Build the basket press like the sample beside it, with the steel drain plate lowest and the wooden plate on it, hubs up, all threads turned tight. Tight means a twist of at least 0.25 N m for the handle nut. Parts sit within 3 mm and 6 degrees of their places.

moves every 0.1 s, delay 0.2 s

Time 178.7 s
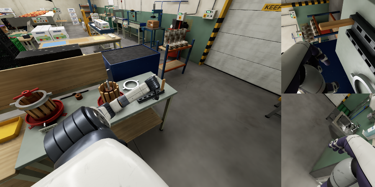C542 R651525219500600500577500564096t515488623i521606624m504606625r487607622l472604602e613538153 L522616413458562566415499447025t515481625i515425626m506457574r490459566l478461560e452613336 E550543

L549492527
L548494526
L542499523
L534505519
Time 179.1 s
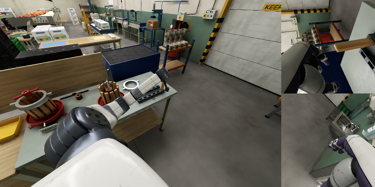C542 R651525219500600500577500564096t515488623i521606624m504606625r487607622l472604602e613538153 L542612425462565566414500450025t515481625i515425626m506457574r490459566l478461560e474607342 E550543

L521513512
L509518505
L501514501
hold
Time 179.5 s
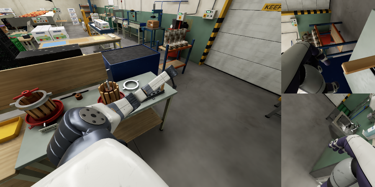C542 R651525219500600500577500564096t515488623i521606624m504606625r487607622l472604602e613538153 L552616430461565566414500450025t515481625i515425626m506457574r490459566l478461560e484604343 E550543

L499501500
hold
hold
L500509499t500492500i500505500
L500517499
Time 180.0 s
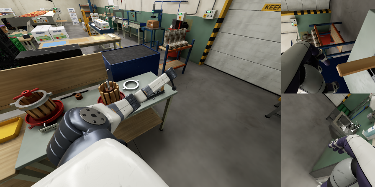C542 R651525219500600500577500564096t515488623i521606624m504606625r487607622l472604602e613538153 L552618430462564566414500450025t515481625i515425626m506457574r490459566l478461560e484605342 E550543

L500521499i500505500
L500517500t500494500i500505500
L500510500t500494500i500505500
L500503500i500505500
